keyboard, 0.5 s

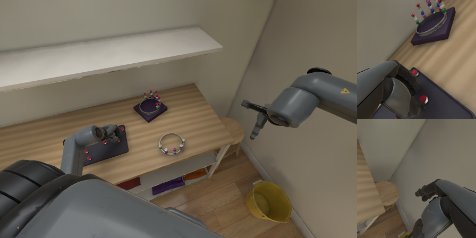R 306 427 309, 0 100 0, 61 0 79, 96, tips 17 -13 122, 29 106 123, 6 107 125, -18 107 121. L -352 678 403, -1 100 -1, 5 -1 -100, 21, tips 16 -28 124, 25 -66 125, 6 -66 125, -13 -40 66. Camera 1500, 0 78 63, 100 0 0

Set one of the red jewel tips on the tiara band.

L> d2 f17 s1
